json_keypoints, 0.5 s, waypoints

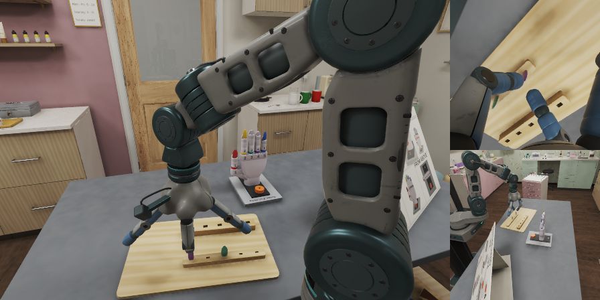R 424 267 939, 0 0 -100, 99 -14 0, 12, tips 0 -16 158, 124 0 138, 0 16 157, -124 0 138. Base. Camera 35 297 1322, 88 -25 -41, -27 -96 0
{"arm": {"points": [423.6, 266.4, 1059.1, 407.9, 269.0, 939.1, 439.9, 264.6, 939.2], "thumb": [0.0, -15.6, 157.8], "index": [123.8, 0.0, 138.3], "middle": [0.0, 15.7, 157.1], "ring": [-124.0, 0.0, 138.2]}, "base": [0.0, 0.0, 0.000]}

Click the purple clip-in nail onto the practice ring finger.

{"arm": {"points": [423.5, 266.5, 1032.6, 407.4, 268.8, 912.6, 439.4, 264.4, 912.6], "index": [123.4, 0.0, 138.3], "middle": [0.0, 14.9, 157.0], "ring": [-123.7, 0.0, 137.7]}}
